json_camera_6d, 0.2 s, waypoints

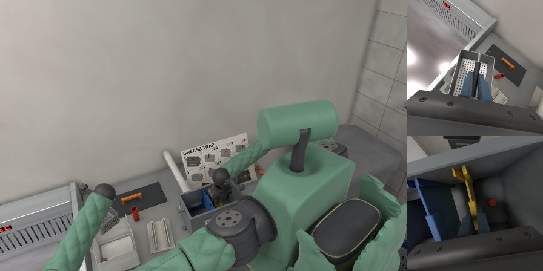R 84 350 1611, 0 73 69, 92 -27 29, 11. L -453 309 1296, -40 42 81, 64 -51 58, 12. Base. Camera 1304, -6 -82 -56
{"right": {"position": [0.084, 0.350, 1.611], "rotation": [-0.399, -0.631, 0.665, 0.917, -0.274, 0.290], "gripper": 0.011}, "left": {"position": [-0.453, 0.309, 1.296], "rotation": [-0.658, -0.751, 0.064, 0.635, -0.507, 0.582], "gripper": 0.012}, "base": [0.000, 0.000, 0.000]}

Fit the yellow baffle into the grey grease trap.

{"right": {"position": [0.084, 0.350, 1.611], "rotation": [-0.400, -0.631, 0.665, 0.916, -0.276, 0.290], "gripper": 0.030}, "left": {"position": [-0.453, 0.308, 1.295], "rotation": [-0.657, -0.751, 0.063, 0.635, -0.507, 0.583], "gripper": 0.000}, "base": [0.000, 0.000, 0.000]}
